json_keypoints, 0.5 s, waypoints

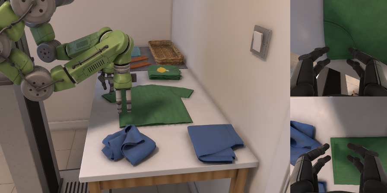R 323 -121 863, 0 0 -100, 1 100 0, 45, tips 18 -31 147, 18 30 146, -18 30 146, -18 -30 146. L 270 128 829, 0 0 -100, 44 -90 0, 46, tips 18 31 146, 18 -31 146, -18 -31 146, -18 31 146. Base. Camera 308 -978 1336, 10 89 -45, 99 -12 -1
{"right": {"points": [323.2, -121.0, 982.9, 322.7, -153.9, 863.0, 323.3, -88.8, 862.8], "thumb": [18.4, -30.8, 146.8], "index": [18.4, 30.3, 146.4], "middle": [-18.4, 30.3, 146.4], "ring": [-18.4, -30.3, 146.4]}, "left": {"points": [269.8, 128.2, 948.5, 284.7, 99.0, 828.5, 255.5, 157.9, 828.6], "thumb": [18.4, 30.9, 146.5], "index": [18.4, -30.8, 146.5], "middle": [-18.4, -30.8, 146.5], "ring": [-18.4, 30.8, 146.5]}, "base": [0.0, 0.0, 0.000]}

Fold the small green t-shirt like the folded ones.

{"right": {"points": [316.5, -113.4, 969.5, 316.1, -146.4, 849.6, 316.6, -80.7, 849.5], "thumb": [18.4, -31.0, 146.8], "index": [18.4, 30.7, 146.4], "middle": [-18.4, 30.7, 146.4], "ring": [-18.4, -30.7, 146.4]}, "left": {"points": [253.9, 121.8, 944.5, 270.6, 92.8, 824.6, 236.6, 150.0, 824.5], "thumb": [18.4, 31.7, 146.3], "index": [18.4, -31.0, 146.8], "middle": [-18.4, -31.0, 146.8], "ring": [-18.4, 31.0, 146.8]}, "base": [0.0, 0.1, 0.000]}
